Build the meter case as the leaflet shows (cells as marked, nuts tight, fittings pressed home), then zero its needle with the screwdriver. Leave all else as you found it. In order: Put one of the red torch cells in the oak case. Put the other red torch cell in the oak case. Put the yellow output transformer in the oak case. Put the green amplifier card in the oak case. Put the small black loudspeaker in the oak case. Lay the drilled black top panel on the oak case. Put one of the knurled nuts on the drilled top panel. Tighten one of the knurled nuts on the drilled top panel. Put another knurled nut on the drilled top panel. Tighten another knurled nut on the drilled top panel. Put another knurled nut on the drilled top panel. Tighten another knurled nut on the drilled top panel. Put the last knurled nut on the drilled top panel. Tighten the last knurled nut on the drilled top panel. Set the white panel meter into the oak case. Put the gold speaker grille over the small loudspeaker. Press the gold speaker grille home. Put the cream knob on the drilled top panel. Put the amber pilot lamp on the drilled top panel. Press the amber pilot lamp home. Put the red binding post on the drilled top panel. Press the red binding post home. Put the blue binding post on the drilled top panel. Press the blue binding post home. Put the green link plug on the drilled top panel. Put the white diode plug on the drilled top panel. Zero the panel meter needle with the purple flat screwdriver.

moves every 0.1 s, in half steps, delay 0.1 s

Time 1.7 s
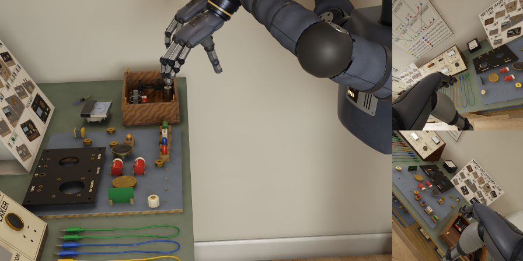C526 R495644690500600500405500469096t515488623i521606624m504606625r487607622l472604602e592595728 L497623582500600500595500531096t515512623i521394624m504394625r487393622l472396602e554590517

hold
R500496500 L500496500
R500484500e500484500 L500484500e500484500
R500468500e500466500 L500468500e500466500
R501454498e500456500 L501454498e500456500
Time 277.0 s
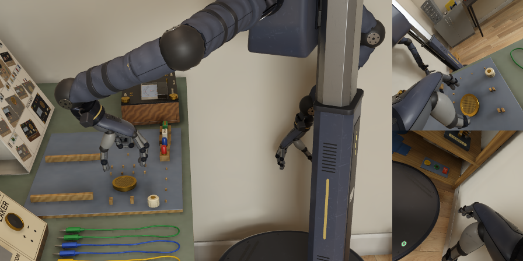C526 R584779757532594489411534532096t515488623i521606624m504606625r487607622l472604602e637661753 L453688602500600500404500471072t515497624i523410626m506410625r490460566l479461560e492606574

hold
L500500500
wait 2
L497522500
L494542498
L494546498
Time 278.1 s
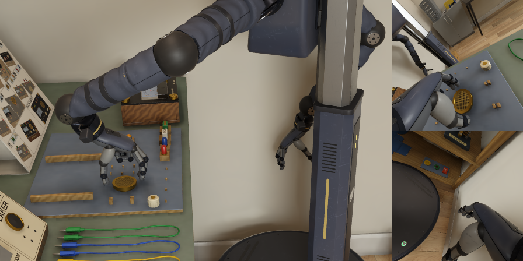C526 R584779757532594489411534532096t515488623i521606624m504606625r487607622l472604602e637661753 L452699602500600500404500471072t515497624i523410626m506410625r490460566l479461560e488611577

hold
L500500500
hold
Lt500494500i500502499m500504500
Lt500487500i500510500m500512500
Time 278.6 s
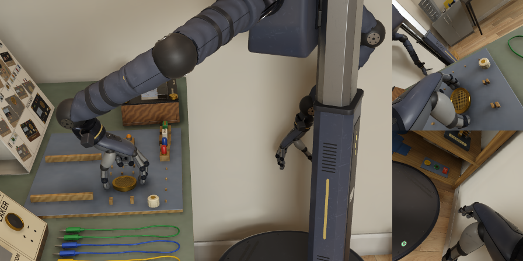C526 R584779757532594489411534532096t515488623i521606624m504606625r487607622l472604602e637661753 L452701602500600500404500471072t515497624i523410626m506410625r490460566l479461560e488612577

Lt500487500i500511500
Lt500489500i500512500m500511500
Lt500498500i500499500m500501500
Lt500489499i500502499m500505498r500500498l500500498
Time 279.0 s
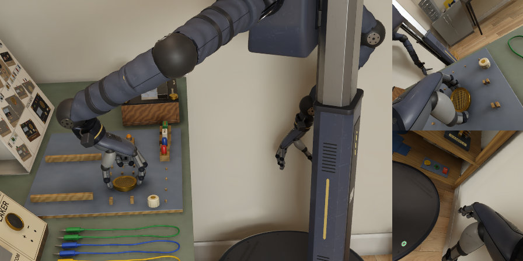C526 R584779757532594489411534532096t515488623i521606624m504606625r487607622l472604602e637661753 L452701602500600500404500471054t515488624i523419626m506420626r490460566l479461560e488612577

Lt501480497i500505499m500508497r500500497l501500497
Lt501478497i499509499m500511497
L500496503t501478496i499511499m500513497r500500497l501499497
L501476521500498500500r500500497
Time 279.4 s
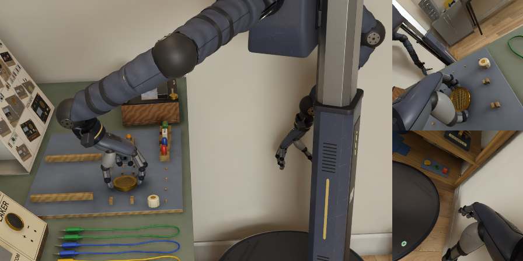C526 R584779757532594489411534532096t515488623i521606624m504606625r487607622l472604602e637661753 L452701602500600500404500471052t515486624i524418625m506419625r490460563l479461557e488612577

L501456544t501478496l500500498
L503458574500496500500r500500497l500500498
L507470599500494500500e484500511
L505476611500494500500r500500497l500499498e471506521
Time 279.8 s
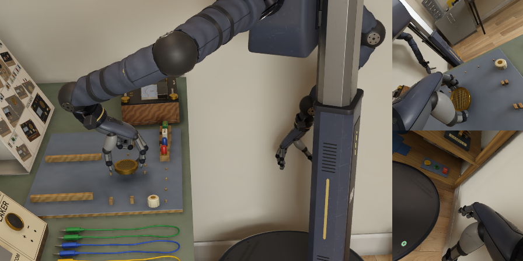C526 R584779757532594489411533532096t515488623i521606624m504606625r487607622l472604602e637661753 L452693614500600500405500469052t515486624i524419625m506419625r491460560l479460554e488610577

L504478612500494500500
L505478611500494500500
L505476611502494501500m500513498r499499499l500499498
L505476611503494500500
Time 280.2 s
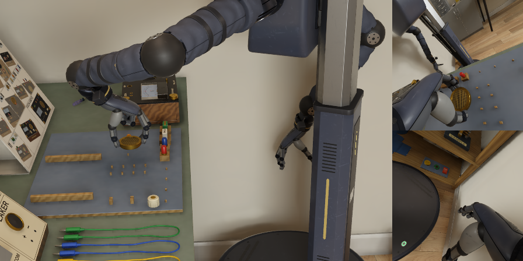C526 R584779757532594489411534532096t515488623i521606624m504606625r487607622l472604602e637661753 L453688638500600499406499465052t515486624i524419625m506419625r491460558l479459553e482613582

L507478612501494498500
L505478611500494500500r500499499
L505478611500494500500
L505476611502494501500e455514561
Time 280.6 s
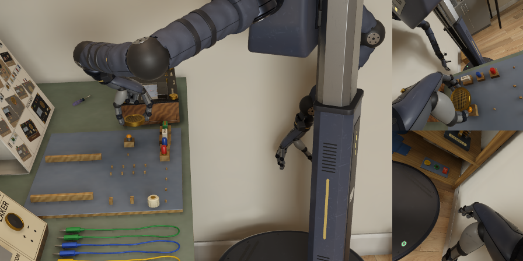C526 R584779757532594489411534532096t515488623i521606624m504606625r487607622l472604602e637661753 L454684662500600499408500461052t515486624i524419625m506419625r490459557l478459551e473618591

L505476611502494501500r500498499e456510567
L505478611500494500500e458514574
L505478611501494498500e461512576
L506478609503494500500e464506579
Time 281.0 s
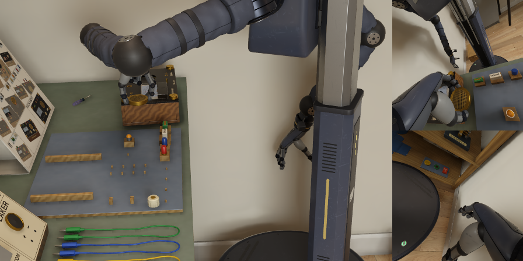C526 R584779757532594489411534532096t515488623i521606624m504606625r487607622l472604602e637661753 L456678689500600499410500456052t515486624i524419625m506419625r490457556l478459551e461622610

L506476609502494501500
L506476609500494500500
L505476611500494500500
L505478611502494501500
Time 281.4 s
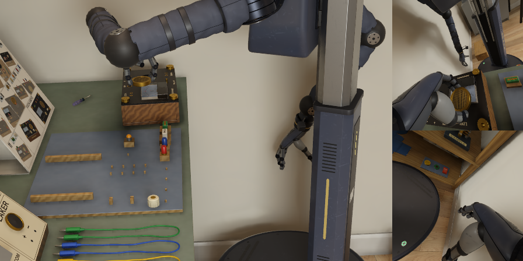C526 R584779757532594489411534532096t515488623i521606624m504606625r487607622l472604602e637661753 L457674710501600499412500453052t515486624i524419625m506419625r490457556l478459551e456622625

L505478611502494501500e486490596
L505482611502494501500
L506494606502494501500
L505526585
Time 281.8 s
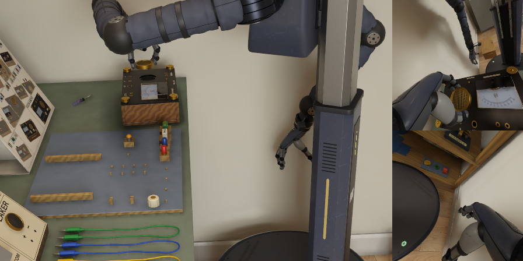C526 R584779757532594489411534532096t515488623i521606624m504606625r487607622l472604602e637661753 L458670737500600499414500448052t515486624i524419625m506419626r490457556l478459551e453621651

L503554558502498501500
L502562530
L498548509
L498528499
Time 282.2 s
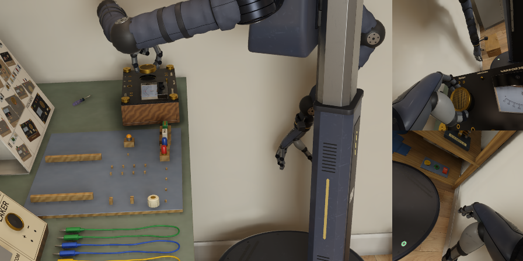C526 R584779757532594489411534532096t515488623i521606624m504606625r487607622l472604602e637661753 L458681745500600500415500447052t515486624i524419625m506419626r490457556l478459551e456627660

hold
hold
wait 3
L501500498
hold
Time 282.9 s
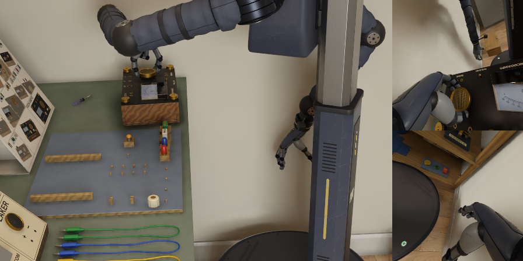C526 R584779757532594489411534532096t515488623i521606624m504606625r487607622l472604602e637661753 L458682745500600500415500447052t515486624i524419625m506419626r490457556l478459551e456628660

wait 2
L502504501
L503508500500500503500e498496496
L503508500
L500506500502500501500
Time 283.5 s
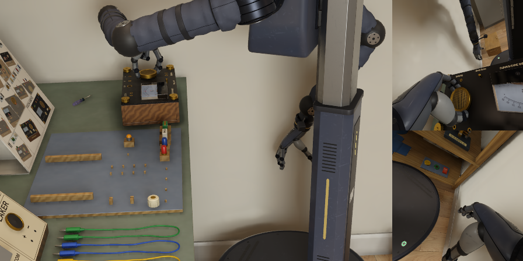C526 R584779757532594489411534532096t515488623i521606624m504606625r487607622l472604602e637661753 L458683745499600500415499447052t515486624i524419625m506419626r490457556l478459551e456628660

L500506500
L500506500
hold
hold
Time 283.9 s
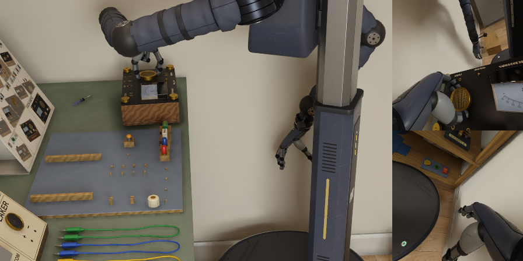C526 R584779757532594489411534532096t515488623i521606624m504606625r487607622l472604602e637661753 L458685745499600501415499447052t515486624i524419625m506419625r490457556l478459551e456628659

Lt500483498i499508500m500510498
Lt500494500i500503500m500503500
Lt500501500i500499500m500499500
Lt500502500i500497500m500498500
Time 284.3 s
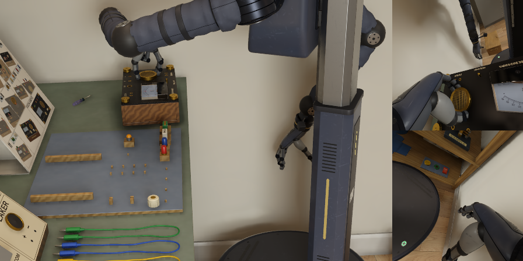C526 R584779757532594489411534532096t515488623i521606624m504606625r487607622l472604602e637661753 L458684745499600501415499447054t515488625i524419625m506419625r490457556l478459551e456628659

Lt500502500i500496500m500496500
Lt500502500
Li500497500m500497500
hold
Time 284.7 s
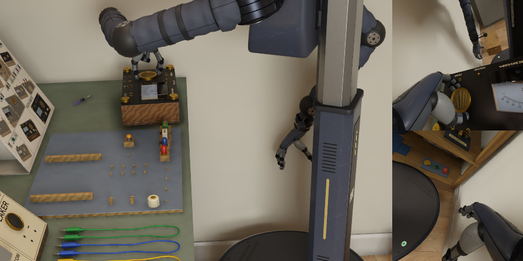C526 R584779757532594489411534532096t515488623i521606624m504606625r487607622l472604602e637661753 L458685745499600501415499447060t515490625i524415625m506416625r490457556l478459551e456628659

hold
Lm500498501
L500498500
L500490500
L500480500i500501500
L500484500i500502500m500501500r500502504l500500502
Lm500501499l500501503
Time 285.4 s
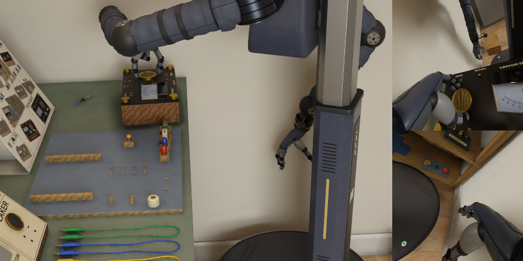C526 R584779757532594489411534532096t515488623i521606624m504606625r487607622l472604602e637661753 L459682745499600501415499448061t515491625i524414625m506414626r490457556l478459551e456627659

Lr500502507l501502506
Lr500500504l500501503
Lt500496500i500504500m501504500r500501506l501501506
L500498500498500499500t500488500i500512500m501512500
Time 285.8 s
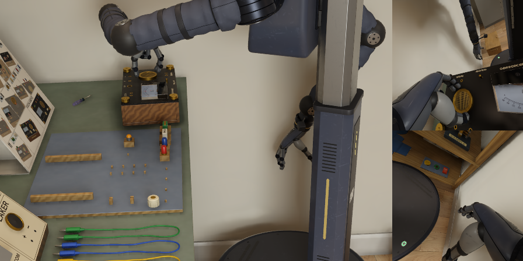C526 R584779757532594489411534532096t515488623i521606624m504606625r487607622l472604602e637661753 L458682745499600501415499447060t515491624i524416625m506415625r490459562l479460556e456627659

hold
L502498501500500497500t500495500i500502500m500502500l500500501
L502500501i500503500m500502500
Lt500498500i500503500m500502500
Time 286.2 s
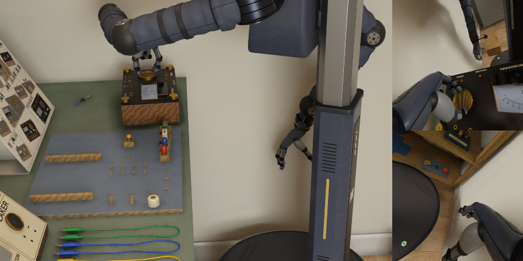C526 R584779757532594489411534532096t515488623i521606624m504606625r487607622l472604602e637661753 L459682745500600500415500447041t515481625i524425626m507424625r490460566l479461560e456627660

Lt501489498i499508499m499508498r500500498l500500498
Lt500497500i500502500m500502500r499500500l500500499
L500502500i500499500l501500500
Lt499504501r500500501l500500501
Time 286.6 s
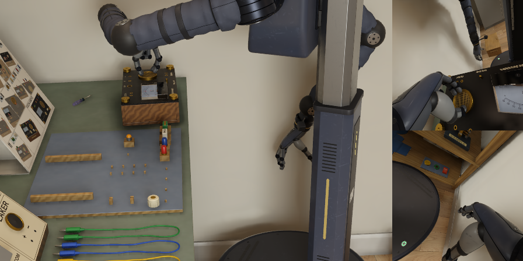C526 R584779757532594489411534532096t515488623i521606624m504606625r487607622l472604602e637661753 L459682745500600500415500447030t516475624i523430625m506429625r490460565l479461559e456627660

L500502500
L500506500
L501512498t500502500
L501516498
L498522499i500499500
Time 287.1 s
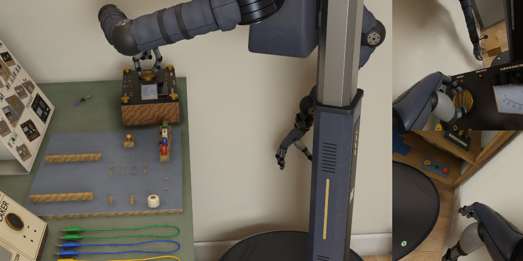C526 R584779757532594489411533532096t515488623i521606624m504606625r487607622l472604602e637661753 L459682745500600500415500447034t515478624i523429625m507428625r490460566l478461560e456627660

L498526499
L498530499t499501500
L497530498
Li501498501m499498501
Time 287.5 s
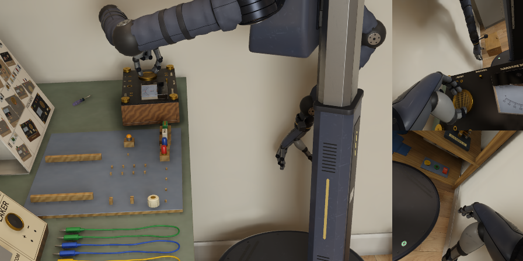C526 R584779757531594489411533532096t515488623i521606624m504606625r487607622l472604602e637661753 L459682745500600501415500447035t515479624i523429625m507429625r490460566l478461560e456628660

L497530498i501497501
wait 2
L498510496t499501501m500498501
L498488496i500496501
L498466499m500498501
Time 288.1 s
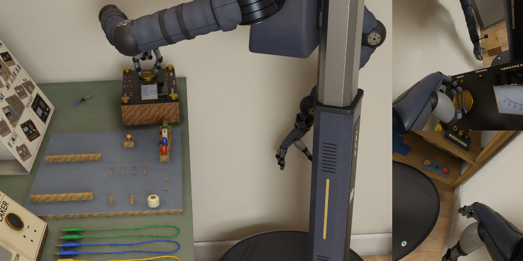C526 R584779757532594489411533532096t515488623i521606624m504606625r487607622l472604602e637661753 L459682745500600500415500447036t515479624i524428625m506428626r490460566l478461560e456628660

L500452500i499500500e492474497
L501468498t500499500i500502500m500501500e494478498
L501490498m501501499
hold
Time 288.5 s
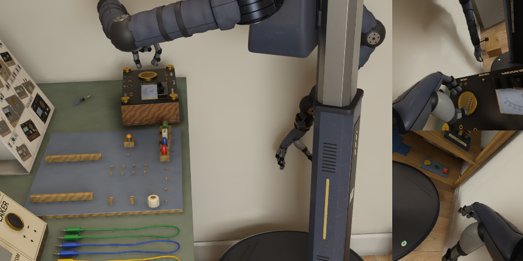C526 R584779757532594489411533532096t515488623i521606624m504606625r487607622l472604602e637661753 L459675745500600500415500448038t515480625i524426626m506426626r490460566l478461560e455624659

hold
hold
B500500501
B500500511
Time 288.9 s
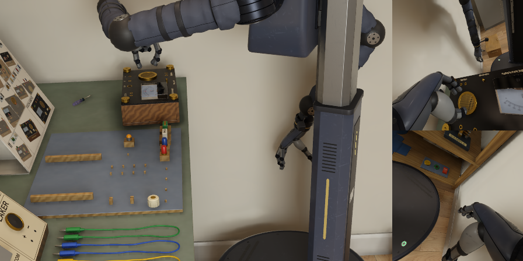C526 R584779757532594489411534532096t515488623i521606624m504606625r487607622l472604602e637661753 L459675745500600500415500447036t515479625i524428626m507427625r490460566l478461560e455624659

L500500500 B500500528
L497500498500498500500 B500500546
R498500499 B500500555
L498500496 B500500555
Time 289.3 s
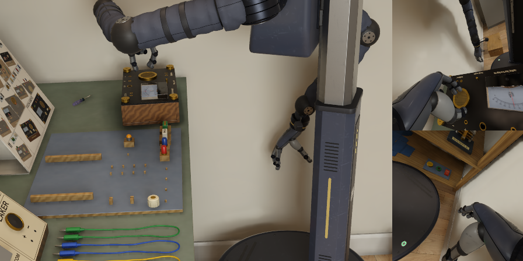C526 R579779758532594491409533525096t515488623i521606624m504606625r487607622l472604602e632661758 L455675736500600500419500441036t515479625i524428626m507427625r490460566l478461560e457624650

B500500545
B500500527
hold
L502500504
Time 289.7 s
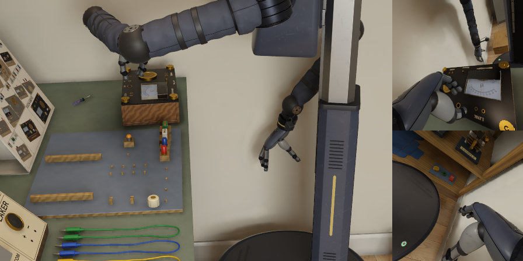C526 R569779758533594496407534513096t515488623i521606624m504606625r487607622l472604602e623661765 L449675720500600500428500430036t515479625i524428626m507427625r490460566l478461560e463624635

hold
hold
hold
L506502467500498500500t500501499i500499499m500499500
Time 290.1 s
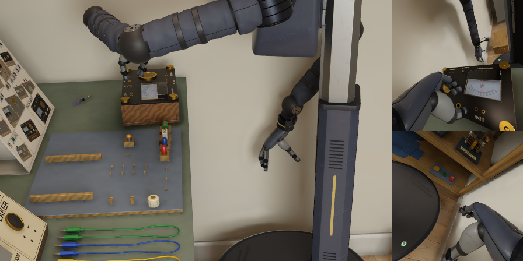C526 R570779758533594496407534513096t515488623i521606624m504606625r487607622l472604602e623661765 L450675720500600500428500431036t515479625i524428626m507427625r490460566l478461560e463624636

L510504432500496500500
L514506404500494500500t500501500i500499500
L517506394500494500500e524498392
L516506391500492500500e531496392
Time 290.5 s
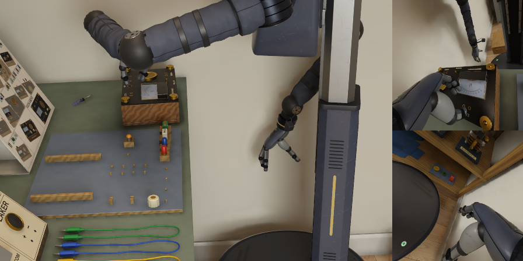C526 R570779758533594496407534513096t515488623i521606624m504606625r487607622l472604602e623661765 L452676705500600500430500428038t515480624i524426625m507426625r490460566l478461560e467625616

L516508391500492497500e538494396
L516508391500494497500
L516506391500494500500
L516506391500494500500
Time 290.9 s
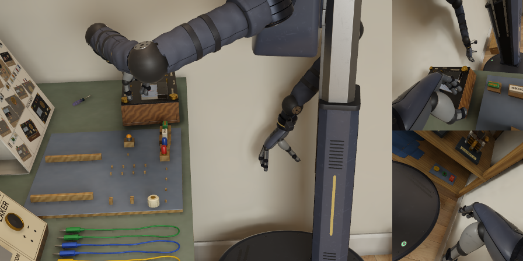C526 R570779758533594496407534513096t515488623i521606624m504606625r487607622l472604602e623661765 L455678684500600500434500425038t514480625i524426626m507426625r490460566l478461560e473624600

L518508390498492499500
L518508392498492499500
L516508391498494499500e564470428
L516508391498494499500
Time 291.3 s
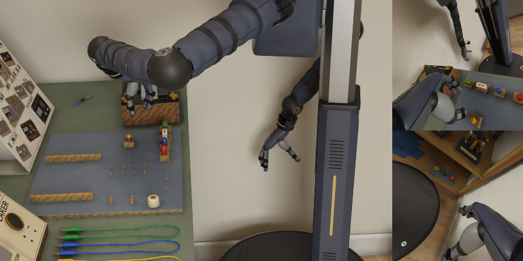C526 R570779758533594496407534513096t515488623i521606624m504606625r487607622l472604602e623661765 L459679661500600500438500421038t514480625i524426626m507426625r490460566l478461560e487621581

L516506391500494500500
L516506391500494500500
L516508391498492499500
L516508391498492499500
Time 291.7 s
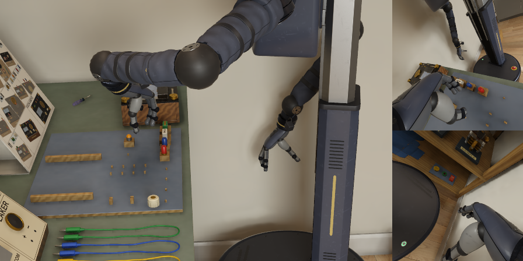C526 R570779758533594496407534513096t515488623i521606624m504606625r487607622l472604602e623661765 L463681634499600500443500418038t514480625i524426626m507426625r490460566l478461560e505613566

L516508391500494500500
L516508391500494500500
L516508391498492499500
L516506391498492499500
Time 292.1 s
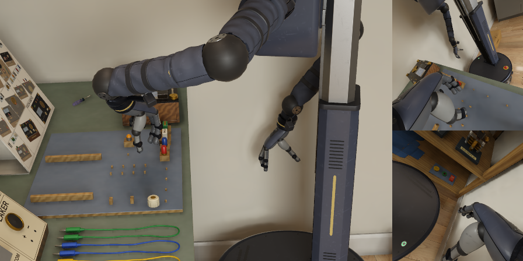C526 R570779758533594496407534513096t515488623i521606624m504606625r487607622l472604602e623661765 L467682610500600501447500415038t514480625i524426626m507426625r490460566l478461560e518606560

L516506391498494499500
L516508398498494499500
L513510411500494500500
L509516436
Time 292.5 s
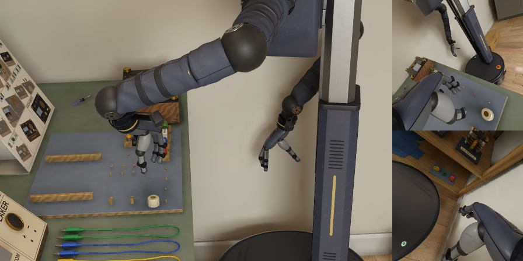C526 R570779758533594496407534513096t515488623i521606624m504606625r487607622l472604602e623661765 L470684590500600500451500413038t514480625i524426626m507426625r490460566l478461560e523602558

L505522461
L502516484
L501506496498498499500
hold
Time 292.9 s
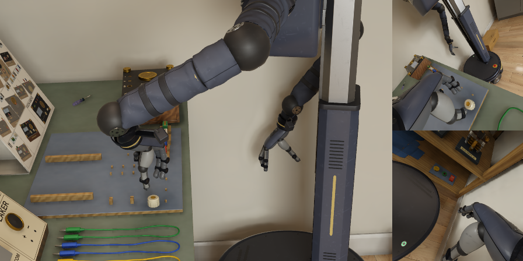C526 R570779758533594496407534513096t515488623i521606624m504606625r487607622l472604602e623661765 L471687580500600501452501412038t514480625i524426626m507426625r490460566l478461560e524602558

hold
L499522502499500502500
L497542500
L497546498
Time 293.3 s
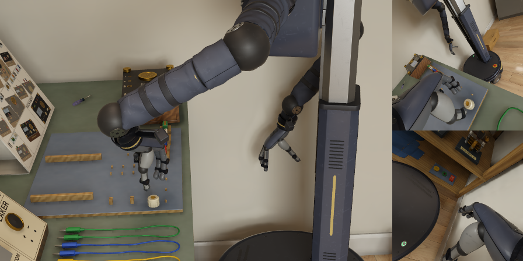C526 R570779758533594496407533513096t515488623i521606624m504606625r487607622l472604602e623661765 L471691580500600500453500412038t514480625i524426626m507426625r490460566l478461560e522603558

L498538499
L500532500
L500528500
L500516500
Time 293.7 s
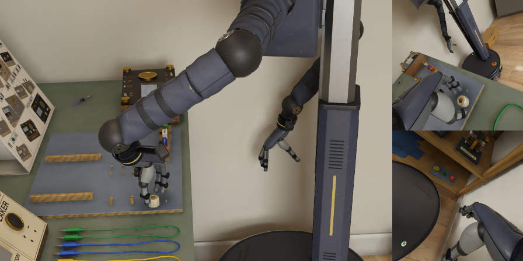C526 R570779758533594496407534513096t515488623i521606624m504606625r487607622l472604602e623661765 L471698580500600500453500412038t514480625i524426626m507426625r490460566l478461560e520606559

hold
hold
L500500500
Lt501495500i500505500m500504500
Lt501487500i500513500m500512500
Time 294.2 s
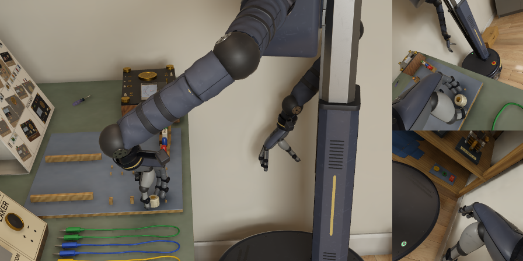C526 R570779758533594496407534513096t515488623i521606624m504606625r487607622l472604602e623661765 L471700580500600500453500412037t515479625i524427626m507427625r490460566l478461560e519607559

Lt500487500i500513500
Lt500489500i500507500m500511500
Lt500495498i499504499m499503499
Lt502482494i498509497m499507496r500500498l501500498
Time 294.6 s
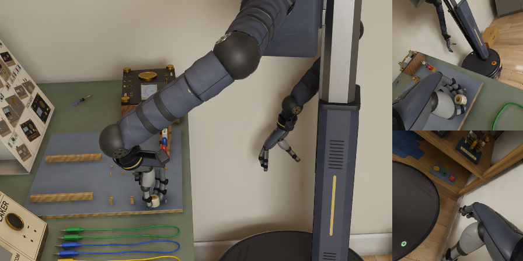C526 R570779758533594496407534513096t515488623i521606624m504606625r487607622l472604602e623661765 L471700580500600500453500412022t515472626i524436626m507435627r490460566l478461560e519607559

L500496503t503472488i497514494m499512493r500500497
L501478518500502500500t504469487i498515494m499514493l501500497
L499460540500504500500r500500497
L501462570500508500500i497516494r500500497l501500497
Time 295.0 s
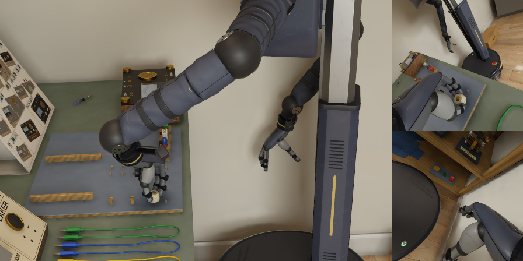C526 R570779758533594496407534513096t515488623i521606624m504606625r487607622l472604602e623661765 L471697583500600500452500412019t515470624i524437625m506436625r490460563l479461557e520606559

L503474594500510500500m500514494
L502482605500510500500r500500497l500500498
L503484606500510500500l500500498
L503484606501510498500
